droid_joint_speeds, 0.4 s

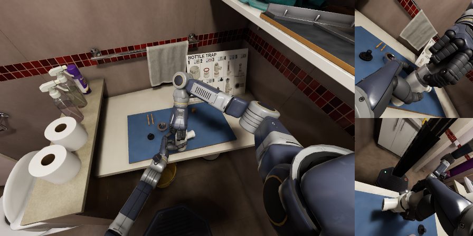R joints 25 65 -77 64 94 -108 -120, 447 -124 954, 3 3 -100, -94 34 -1, 47, tips 15 14 124, 24 76 125, 6 76 125, -10 40 66, -21 39 60. L joints 21 -2 -56 73 -12 12 95, 452 -125 896, 25 -96 -14, -97 -25 0, 51, tips 16 -10 124, 23 -75 126, 7 -76 124, -10 -43 56, -22 -42 51. Torso joints 666. Base. Head -14 52. Camera 106 -19 1520, 59 -15 -79, -24 -97 0

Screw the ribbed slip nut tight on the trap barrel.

[0.20, -0.01, -0.07, 0.15, 0.14, 0.25, 0.41, 0.70, 0.005, 0.058, -0.021, -0.004, -0.034, -0.008, 0.000, -0.035, -0.012, 0.000, 0.000, -0.012, 0.002, 0.002, -0.008, -0.01, 0.00, 0.01, 0.01, -0.02, -0.01, 0.01, 0.63, 0.000, 0.000, 0.000, 0.000, 0.000, 0.000, 0.000, 0.000, 0.000, 0.000, 0.000, 0.000, 0.000, 0.000, 0.000, -0.003, 0.000, 0.000, 0.000, 0.00, 0.00]
